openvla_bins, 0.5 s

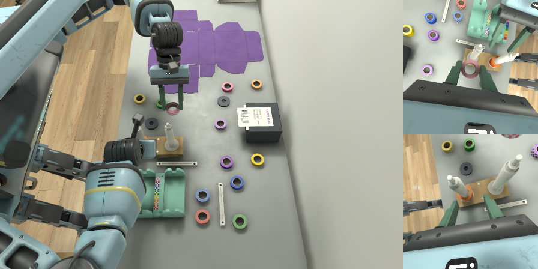R -181 31 900, 2 -7 100, 100 1 -2, 58. L -91 -87 897, 3 91 41, -100 3 1, 41. Base. Camera 882, -1 -52 -85

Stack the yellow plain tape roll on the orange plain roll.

203 143 112 129 149 165 134 119 132 110 128 128 128 84 128 128 128
